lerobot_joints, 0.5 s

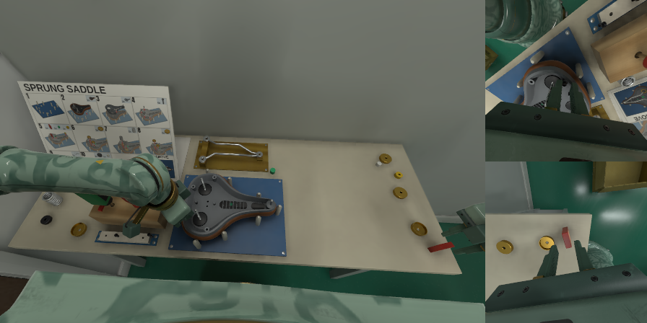R joints 85 93 -119 106 -118 61 -103, 282 -516 67, 0 0 -100, -97 -23 0, 32. L joints 67 51 -100 132 76 -86 67, 309 168 88, 9 -11 -99, 70 71 -1, 16. Torso joints 379. Base. Camera 123 4 615, 56 4 -83, 6 -100 0
{"right_j1.pos": 85.3, "right_j2.pos": 93.2, "right_j3.pos": -119.3, "right_j4.pos": 106.1, "right_j5.pos": -118.4, "right_j6.pos": 61.0, "right_j7.pos": -103.2, "right_grip.pos": 29, "left_j1.pos": 67.2, "left_j2.pos": 51.2, "left_j3.pos": -99.8, "left_j4.pos": 131.5, "left_j5.pos": 75.5, "left_j6.pos": -86.3, "left_j7.pos": 67.2, "left_grip.pos": 15, "t1.pos": 378.9, "forward.pos": 0.0, "left.pos": 0.0, "turn_left.pos": 0.0}

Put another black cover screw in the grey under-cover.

{"right_j1.pos": 85.3, "right_j2.pos": 93.2, "right_j3.pos": -119.3, "right_j4.pos": 106.1, "right_j5.pos": -118.3, "right_j6.pos": 61.0, "right_j7.pos": -103.2, "right_grip.pos": 29, "left_j1.pos": 63.5, "left_j2.pos": 64.0, "left_j3.pos": -101.3, "left_j4.pos": 141.9, "left_j5.pos": 69.6, "left_j6.pos": -87.4, "left_j7.pos": 80.6, "left_grip.pos": 18, "t1.pos": 378.9, "forward.pos": 0.3, "left.pos": 0.2, "turn_left.pos": 0.0}
